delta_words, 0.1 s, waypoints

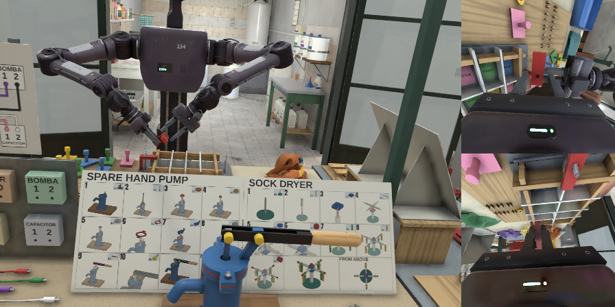R -254 479 1416, 70 71 7, -9 -1 100, 11. L -208 442 1401, -70 71 -6, -70 -71 -7, 41. Base. Camera 664, 3 34 94, 100 -8 0

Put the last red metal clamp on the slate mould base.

R up 1 tipaway 0 close 11 L left 10 down 11 tipaway 0 B500500500
